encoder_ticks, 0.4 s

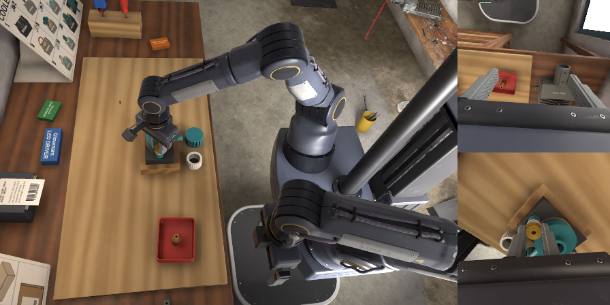R joints -41 51 -51 89 20 57 125, 515 -152 128, -1 1 -100, 72 -69 -1, 22. L joints -27 -9 -8 115 -21 82 23, 296 218 299, 0 0 -100, 0 100 0, 110. Torso joints 513. Base. Camera 490 411 1013, -17 -51 -84, -99 12 12
1584,2624,1473,3055,2280,2696,3468,22,1741,1943,1955,3357,1815,2976,2314,110,513,0,0,2048

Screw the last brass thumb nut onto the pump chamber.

1521,2702,1336,3059,2430,2736,3937,34,1742,1943,1954,3360,1814,2972,2314,110,515,0,0,2048
